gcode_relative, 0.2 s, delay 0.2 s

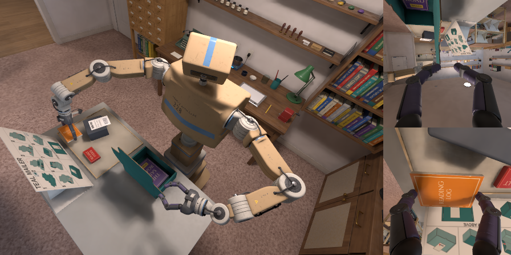R 527 -514 980, 22 -2 -98, 6 100 0, 119, tips 0 -69 146, 0 66 147. L 447 187 1199, 24 -91 -34, 97 26 0, 26, tips 0 22 146, 0 -21 147. Base. Camera 614 323 1932, -53 -29 -79, -63 76 15

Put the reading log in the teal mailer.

T1 G91 G1 X-26.2 Y38.4 Z5.3 A0.2 B0.1 C0.4 S104.4
T1 M100 (thumb) 0.0 2.0 0.4
T1 M100 (index) 0.0 -2.6 0.0
T2 G91 G1 X0.0 Y0.0 Z0.0 A0.0 B0.0 C0.0 S26.2
